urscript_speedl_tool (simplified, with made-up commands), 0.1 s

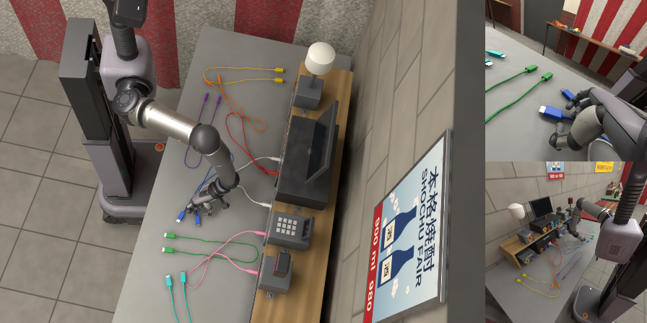R -35 1801 608, -5 88 -48, -99 0 10, 17, tips 14 18 90, 14 60 92, 5 36 62, -8 34 55. Base. Camera 1816, 6 91 42, 100 -7 0

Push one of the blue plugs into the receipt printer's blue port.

speedl(in_tool([0.002, -0.002, -0.096, 0.00, 0.00, 0.00]), a=5)
rq_move(200)
set_thumb([0.000, 0.000, 0.000])
set_index([0.000, 0.000, 0.000])
set_middle([0.000, 0.000, 0.000])
set_ring([0.000, 0.000, 0.000])
set_base([0.000, 0.000, 0.00])
